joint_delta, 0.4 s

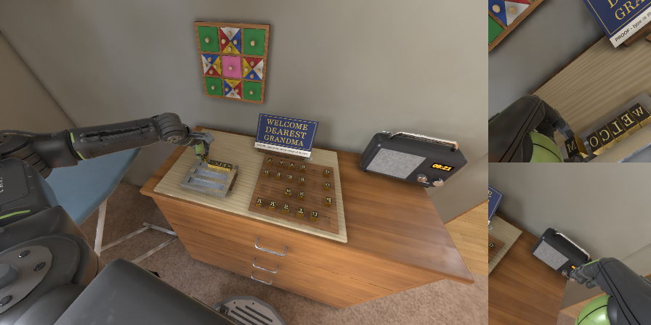R joints 116 67 -75 110 -92 96 -137, 436 -306 353, 0 0 -100, 100 0 0, 96, tips 15 -12 123, 21 106 124, 4 106 125, -13 107 122, -28 104 102. L joints 80 77 -89 111 56 -57 53, 489 371 73, 1 0 -100, -99 -13 -1, 10, tips 15 -30 124, 15 -65 125, 7 -45 63, -11 -43 56, -22 -42 51. Torso joints 408. Base. Head 24 45. Camera 97 33 534, 65 28 -71, 40 -92 0

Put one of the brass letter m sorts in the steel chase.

L500499501502499498503490t501484495i502515495m500501500r500500500l500500500 B500500500
